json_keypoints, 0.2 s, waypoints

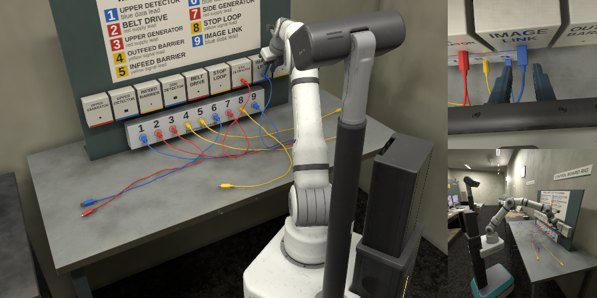R 527 -546 224, 45 -22 -86, -45 -89 -1, 27. Base. Camera -336 871 936, 52 -66 -54, -81 -59 -6
{"arm": {"points": [472.7, -518.8, 327.5, 537.8, -524.9, 224.2, 516.6, -566.7, 223.9]}, "base": [0.0, 0.0, 0.000]}

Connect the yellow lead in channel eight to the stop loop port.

{"arm": {"points": [434.0, -497.1, 342.3, 499.4, -499.4, 239.1, 480.6, -542.4, 238.8]}, "base": [-0.1, 0.0, 0.000]}
